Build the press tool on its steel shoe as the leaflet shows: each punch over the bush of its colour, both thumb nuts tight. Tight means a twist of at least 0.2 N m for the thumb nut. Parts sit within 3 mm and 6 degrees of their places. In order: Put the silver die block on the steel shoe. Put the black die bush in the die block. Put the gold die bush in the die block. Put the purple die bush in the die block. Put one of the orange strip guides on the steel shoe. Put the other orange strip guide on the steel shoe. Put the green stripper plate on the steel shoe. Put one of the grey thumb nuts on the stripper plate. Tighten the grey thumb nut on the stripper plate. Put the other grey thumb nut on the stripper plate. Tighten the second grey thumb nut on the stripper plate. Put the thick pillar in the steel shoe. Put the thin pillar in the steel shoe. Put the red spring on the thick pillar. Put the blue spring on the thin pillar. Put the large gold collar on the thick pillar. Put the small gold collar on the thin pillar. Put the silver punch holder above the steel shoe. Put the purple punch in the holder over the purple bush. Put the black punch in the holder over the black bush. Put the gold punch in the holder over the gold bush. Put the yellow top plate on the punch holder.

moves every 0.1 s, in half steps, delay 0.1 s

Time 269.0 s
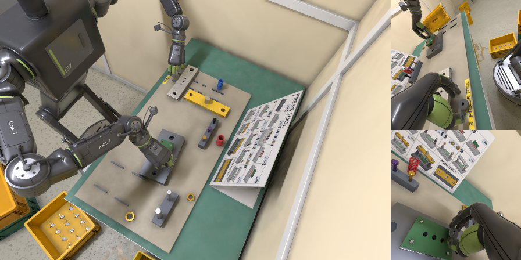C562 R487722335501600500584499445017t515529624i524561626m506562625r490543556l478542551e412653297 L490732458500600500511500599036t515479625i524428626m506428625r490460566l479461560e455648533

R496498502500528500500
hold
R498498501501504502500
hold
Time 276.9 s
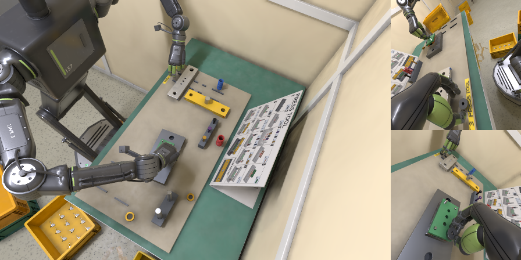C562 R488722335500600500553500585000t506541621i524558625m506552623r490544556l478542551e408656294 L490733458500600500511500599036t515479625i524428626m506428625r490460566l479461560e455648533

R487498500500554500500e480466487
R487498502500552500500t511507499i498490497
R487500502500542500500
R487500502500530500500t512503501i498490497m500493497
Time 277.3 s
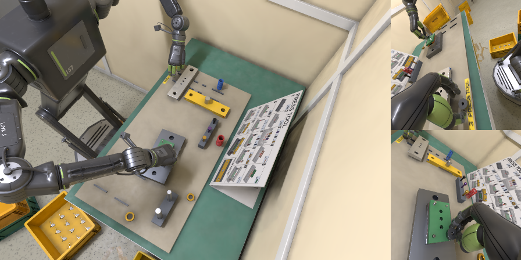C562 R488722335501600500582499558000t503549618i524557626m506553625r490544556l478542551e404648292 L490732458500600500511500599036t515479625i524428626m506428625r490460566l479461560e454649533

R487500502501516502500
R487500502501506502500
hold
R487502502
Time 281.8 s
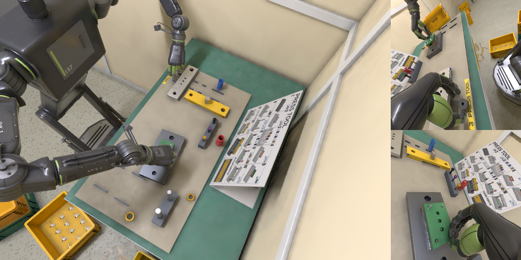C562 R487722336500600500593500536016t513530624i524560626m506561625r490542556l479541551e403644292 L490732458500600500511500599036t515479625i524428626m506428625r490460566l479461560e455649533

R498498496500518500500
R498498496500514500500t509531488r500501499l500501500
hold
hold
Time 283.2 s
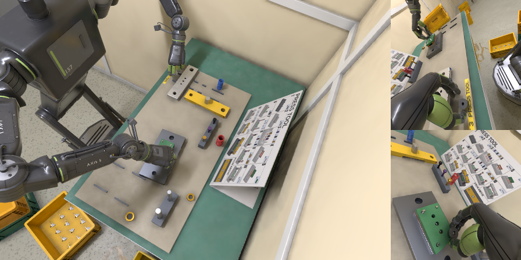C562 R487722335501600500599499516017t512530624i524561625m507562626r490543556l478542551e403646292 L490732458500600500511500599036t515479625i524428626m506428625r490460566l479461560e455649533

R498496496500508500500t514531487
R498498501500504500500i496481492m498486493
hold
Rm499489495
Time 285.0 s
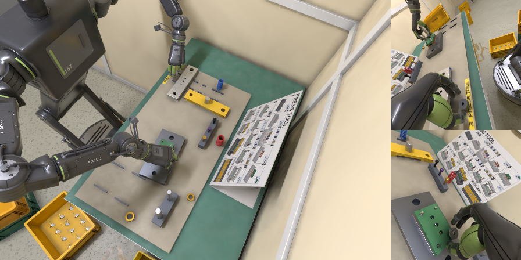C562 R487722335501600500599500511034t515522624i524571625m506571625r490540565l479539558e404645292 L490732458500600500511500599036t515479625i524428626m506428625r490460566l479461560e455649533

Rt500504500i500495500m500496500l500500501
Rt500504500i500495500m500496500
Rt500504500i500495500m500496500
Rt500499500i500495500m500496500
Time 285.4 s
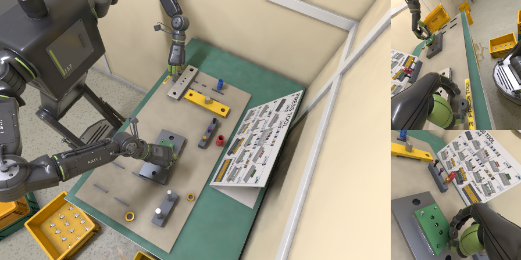C562 R487722335500600500599500511022t515527624i524564625m507566625r490540566l479539560e404645292 L490732458500600500511500599036t515479625i524428626m506428625r490460566l479461560e455649533

Ri500499500m500496500
Rt500502499i499498499m499500500
Rt501519495i498491497m499494497r500500499l500500499
Rt503531489i497485495m499488494r500500497l501500497
Rt503532488i498484494m500486494
Rt503531487i498483493r500500497l501500497
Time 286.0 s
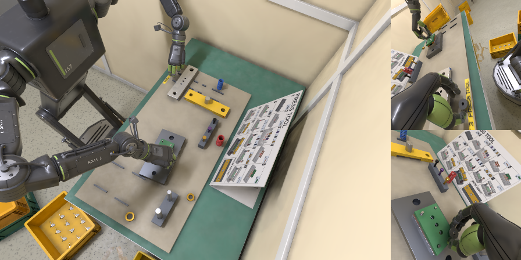C562 R487722335500600500599500511018t515529624i523561625m506562624r490540565l479539558e404645292 L490732458500600500511500599036t515479625i524428626m506428625r490460566l479461560e455649533

Rt503533486i497481493m500486494r500500497
Rt503537483i496480492m499484492l500500498
R498498501500500500500t504540480i495478491m499482491r500500497l500500498
Rt504541479i495478490l500500498
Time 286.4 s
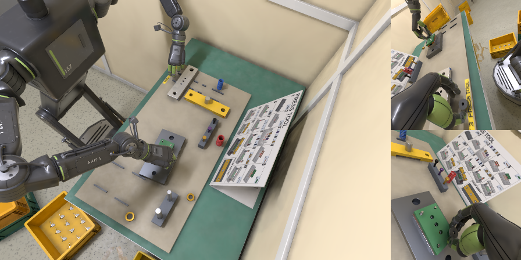C562 R487722335500600500599500511016t516530624i526561625m507561624r490540561l479539555e404645292 L490732458500600500511500599036t515479625i524428626m506428625r490460566l479461560e455649533

R498498501500506500500m498482491r500501497l500501498
R498498501500512500500l500501498
R498498501500520500500
R500498496500526500500i491485493m499481490r500501499l500501499
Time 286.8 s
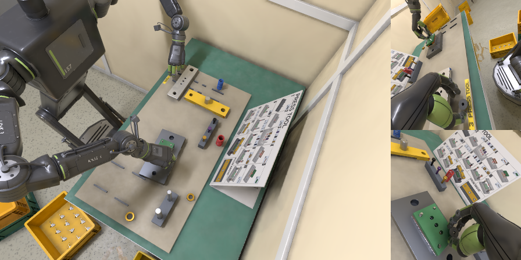C562 R487722335500600500600500504013t515531624i530556624m505562624r490541558l479540552e404646292 L490732458500600500511500599036t515479625i524428626m506428625r490460566l479461560e455649533

R500498496499524498500
R502496495499518498500
R502496490t511539480i493483492m504481490r499501499l500501499
hold
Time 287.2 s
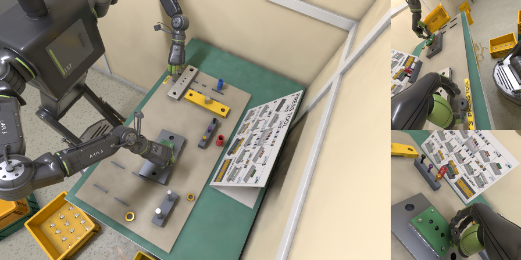C562 R487722336500600500599500490012t510532623i526556624m501562624r490542557l478541551e405648292 L490733458500600500511500599036t515479625i524428626m506428625r490460566l479461560e455649533

hold
R499498494500502500500i498476489m498481490r500501499
R498498496
R497498499500508500500t508541479m498484492
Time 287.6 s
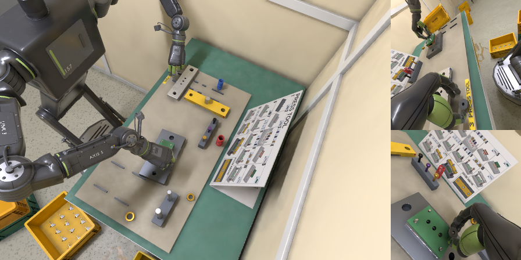C562 R487722335500600500599500489016t515530624i522562626m506559624r490543556l478542551e405648292 L490732457500600500511500599036t515479625i524428626m506428625r490460566l479461560e455649533

R498498501500514500500
R499498498500520500500
R499498498499524498500e514500506
R499498498499520498500
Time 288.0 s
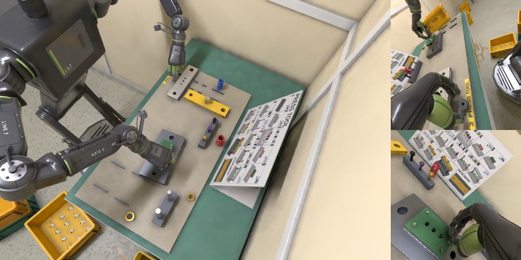C562 R487722335500600500597500477016t513530624i523562626m505559624r490543556l478542551e406649293 L490732458500600500511500599036t515479625i524428626m506428625r490460566l479461560e455649533

R499498498500516500500
hold
hold
Rt508531487i497481492m500490495
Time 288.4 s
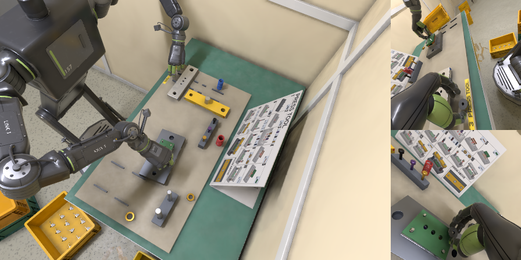C562 R487722335500600500595500468015t512531624i523562626m505558623r490543556l478542551e408649294 L490732458500600500511500599036t515479625i524428626m506428625r490460566l479461560e455649533

Rt503512497i499493498m500497499
Rt500499500i500501500m500501500
Rt500497500i500503500m500503500
Rt500496499i500505500m500505500
Rt502491500i500511500m501514501r500498504l500498504
Rt503491500i500508500m501511501r500499503l500499503
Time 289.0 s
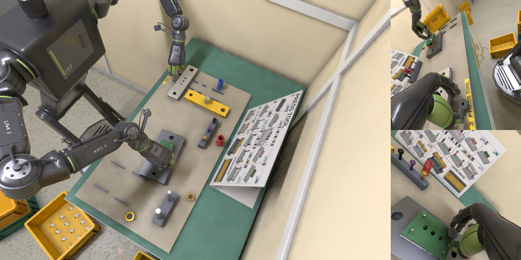C562 R487722335500600500595500468022t511526624i524565626m505562624r490543556l478542551e408649294 L490732458500600500511500599036t515479625i524428626m506428625r490460566l479461560e455649533

Rt503496501m501506501r500498506l501498506
Rr500499504l501500503
Rl500500503
Rt500501500r500500502l500500502
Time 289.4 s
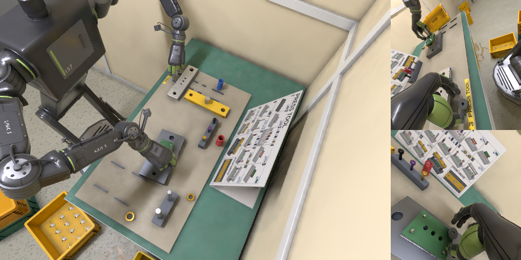C562 R487722335500600500595500468039t514519624i524573626m506572625r490540562l479540556e408649294 L490732458500600500511500599036t515479625i524428626m506428625r490460566l479461560e455649533

Rt500501500r500500502
Rr500500502
Rr500500502l500500501
Rr500500502
R497496499
R497484499l501499501
R496468497
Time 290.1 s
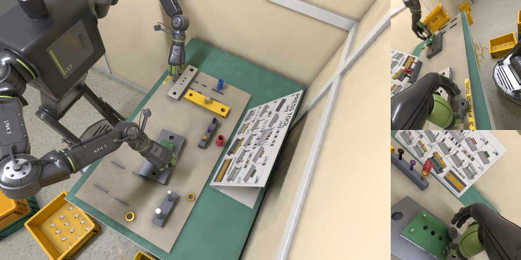C562 R487722335500600500595500468037t515520625i524573626m506572625r490540566l478540559e408649294 L490732458500600500511500599036t515479625i524428626m506428625r490460566l479461560e455649533

R495454498
R491448495
R480448483500498500500
R464454468500496500500e453472481
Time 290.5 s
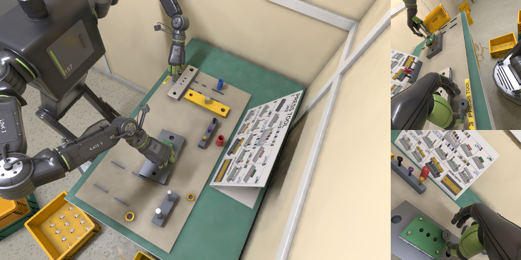C562 R487713334501600500595499468037t515520625i524573626m506572625r490540566l479539560e406645293 L490732458500600500511500599036t515479625i524428626m506428625r490460566l479461560e455649533

R454462460501494502500
R450470458501494502500
R451480459500494500500
R452486461500496500500
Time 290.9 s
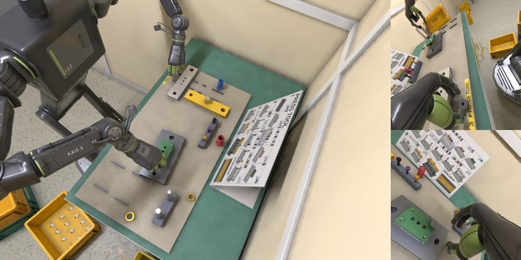C562 R478705326500600500596500472037t515520625i524573626m506572625r490540566l479539560e393640288 L490732458500600500511500599036t515479625i524428626m506428625r490460566l479461560e455649533

R452490461501496502500
R452492461500494500500
R450494458500494500500
R451494455500496500500
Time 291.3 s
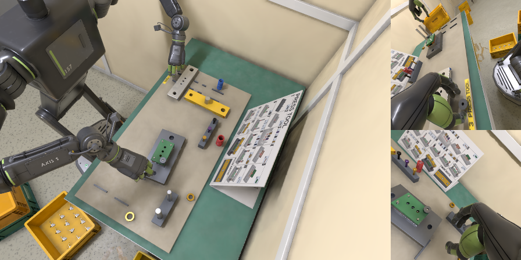C562 R468703318500600500597500475037t515520625i524573626m506572625r490540566l479539560e378641285 L490732458500600500511500599036t515479625i524428626m506428625r490460566l479461560e455649533

R449494456500496500500
R448496459500494500500
R458498465
R470500475501498502500
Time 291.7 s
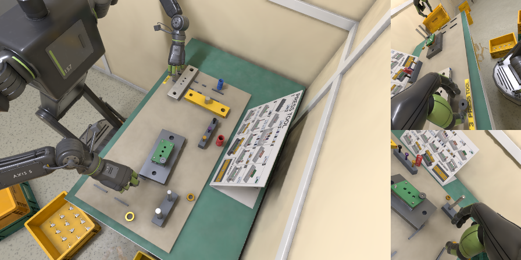C562 R457702308500600500598500479037t515520625i524573626m506572625r490540566l479539560e362644285 L490732458500600500511500599036t515479625i524428626m506428625r490460566l479461560e455649533

R485500487
R494498496
hold
hold
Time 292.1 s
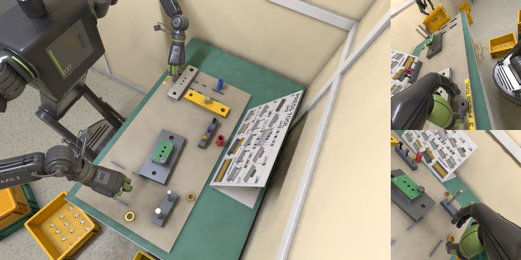C562 R453702305500600500598500480037t515520625i524573626m506572625r490540566l479539560e357645286 L490732458500600500511500599036t515479625i524428626m506428625r490460566l479461560e455649533

hold
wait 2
R501498502
hold
hold
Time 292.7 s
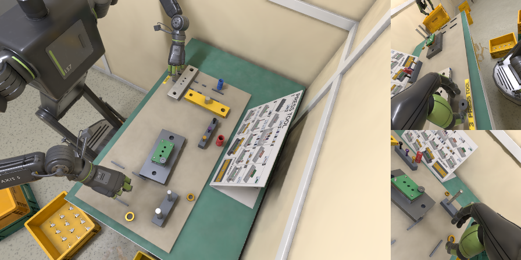C562 R453702305499600500598501480037t515520625i524573626m506572625r490540566l479539560e357645286 L490732457500600500511500599036t515479625i524428626m506428625r490460566l479461560e455649533

hold
L496500502
L496502504
L496504504
L495506503
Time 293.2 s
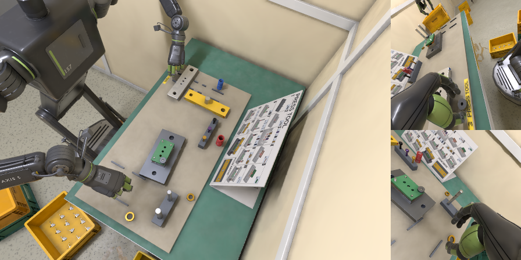C562 R453702305499600500598501480037t515520625i524573626m506572625r490540566l479539560e357645286 L490733458500600500511500599036t515479625i524428626m506428625r490460566l479461560e455649533

L495506503
L496506504
L497506504
L498506501498500501500
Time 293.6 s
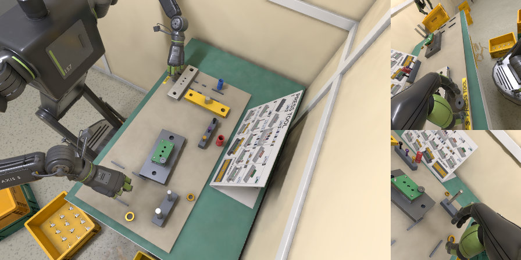C562 R453702305499600500598501480037t515520625i524573626m506572625r490540566l479539560e357645286 L489735459500600500511500599036t515479625i524428626m506428625r490460566l479461560e455649533

L497506499
L497506499
L498506501
hold
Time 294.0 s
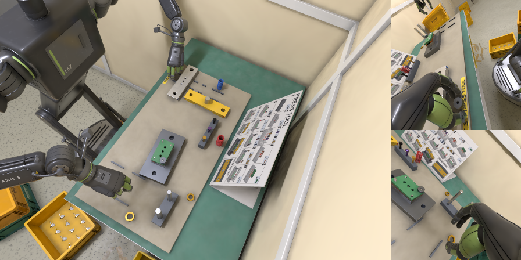C562 R453702305499600500598501480037t515520625i524573626m506572625r490540566l479539560e357645286 L489736459499600500511500599036t515479625i524428626m506428625r490460566l479461560e456649533

L497500499
L497498499
hold
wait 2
L498498501
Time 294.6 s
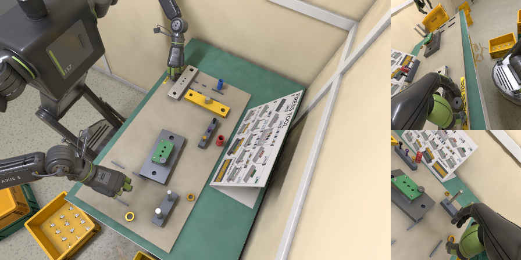C562 R453702305499600500598501480037t515520625i524573626m506572625r490540566l479539560e357645286 L489737459500600500511500599036t515479625i524428626m506428625r490460566l479461560e456650533

L499498503
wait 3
Lt500495500i500506500m500505500
hold
Lt500495500i500506500m500505500
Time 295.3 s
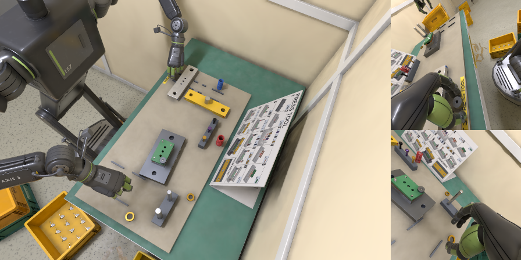C562 R453702305499600500598501480037t515520625i524573626m506572625r490540566l479539560e357645286 L489737459500600500511500599033t515478625i524429626m506429625r490460566l479461560e456649533

Lt500495500i500506500m500505500
Lt499495500i500506500m500505500
Lt499495500i500507500m500505500
Lt500498499i500503499m500501499
